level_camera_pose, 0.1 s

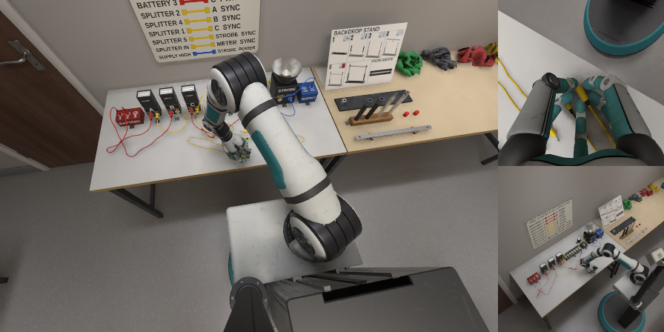R -23 877 490, 47 87 -15, -83 50 26, 26, tips 0 -21 146, 19 -6 146, 12 17 146, -13 17 146, -19 -6 146. Base. Camera 1659, 0 90 44, 100 0 0
R494719373547587485417550526026t500500500i500500500m500500500r500500500l500500500 B500500500

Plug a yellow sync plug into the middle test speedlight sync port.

R493719373562576480428565523024i499500499m499499500r501499500
